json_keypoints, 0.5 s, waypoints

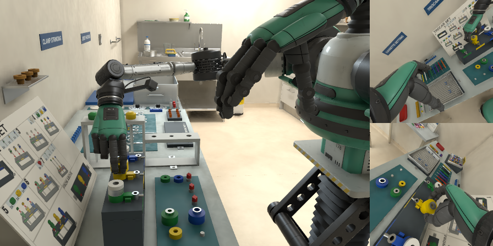R 553 -20 155, 0 0 -100, -8 100 0, 37, tips 15 21 124, 24 73 126, 6 73 125, -9 41 66, -22 39 59. L 324 276 378, 0 0 -100, -100 0 0, 96, tips 15 12 123, 21 -106 124, 4 -106 125, -13 -107 122, -28 -104 102. Base. Camera 476 653 483, -11 -94 -32, -99 11 2
{"right": {"points": [553.6, -20.0, 275.2, 555.4, -48.4, 155.2, 551.0, 8.0, 155.1], "thumb": [14.8, 21.2, 124.1], "index": [23.7, 72.7, 125.6], "middle": [6.0, 72.7, 125.3], "ring": [-9.5, 40.5, 65.5], "little": [-21.5, 39.0, 59.2]}, "left": {"points": [324.6, 275.9, 498.0, 266.2, 275.6, 378.3, 382.2, 275.7, 377.8], "thumb": [15.1, 12.0, 123.1], "index": [21.1, -105.7, 124.2], "middle": [4.0, -106.2, 125.3], "ring": [-12.5, -106.9, 121.5], "little": [-28.1, -104.4, 102.2]}, "base": [0.0, 0.0, 0.000]}

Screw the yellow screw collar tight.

{"right": {"points": [552.4, -20.5, 275.1, 540.0, -34.4, 155.0, 564.9, -5.7, 155.2], "thumb": [21.4, 69.5, 101.7], "index": [20.3, 44.1, 116.3], "middle": [5.7, 46.7, 114.7], "ring": [-10.2, 40.5, 60.4], "little": [-20.2, 40.5, 54.6]}, "left": {"points": [324.3, 275.5, 498.2, 265.9, 275.3, 378.4, 381.9, 275.4, 378.0]}, "base": [0.0, 0.1, 0.000]}
